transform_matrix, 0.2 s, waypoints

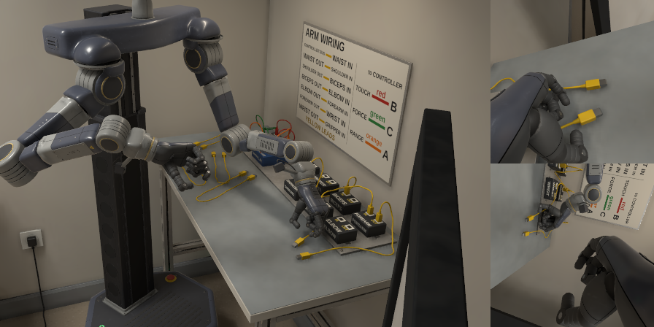R 460 -238 1053, 85 0 -53, 0 100 0, 23, tips 16 20 106, 16 74 107, 7 43 74, -10 40 66, -22 39 60. L 599 45 828, -7 -29 -96, -97 22 0, 24, tips 16 -20 107, 17 -74 108, 6 -44 74, -10 -40 67, -22 -39 60. Base. Camera 1181 -1066 1637, -53 73 -43, 80 59 3
right matrix: -0.530 -0.001 0.848 0.460 0.003 1.000 0.003 -0.238 -0.848 0.004 -0.530 1.053; gripper: 0.023; thumb: 0.016 0.020 0.106; index: 0.016 0.074 0.107; middle: 0.007 0.043 0.074; ring: -0.010 0.040 0.066; little: -0.022 0.039 0.060
left matrix: -0.213 -0.975 -0.065 0.599 -0.932 0.223 -0.287 0.045 0.294 0.000 -0.956 0.828; gripper: 0.024; thumb: 0.016 -0.020 0.107; index: 0.017 -0.074 0.108; middle: 0.006 -0.044 0.074; ring: -0.010 -0.040 0.067; little: -0.022 -0.039 0.060
base: 0.000 0.000 0.000

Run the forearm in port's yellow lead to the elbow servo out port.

right matrix: -0.529 -0.001 0.849 0.460 0.004 1.000 0.003 -0.238 -0.849 0.005 -0.529 1.053; gripper: 0.024; index: 0.016 0.074 0.108
left matrix: -0.194 -0.979 -0.068 0.599 -0.920 0.206 -0.333 0.035 0.340 -0.002 -0.940 0.817; gripper: 0.018; thumb: 0.017 -0.023 0.106; index: 0.017 -0.070 0.108; middle: 0.006 -0.044 0.075; little: -0.021 -0.038 0.060
